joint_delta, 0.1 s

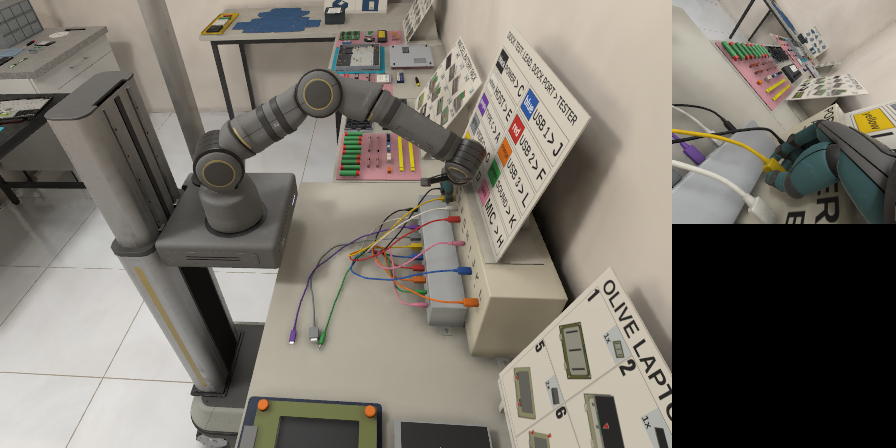R joints -14 54 -26 69 64 73 -120, 571 100 134, 7 3 -100, 2 100 3, 8, tips 14 29 104, 21 49 106, 5 50 105. Torso joints 586. Base. Camera 389 -711 776, -9 74 -67, 100 8 -5

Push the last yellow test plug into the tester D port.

R508513503476500503495492t502527487i496484493m499488494 B500500500
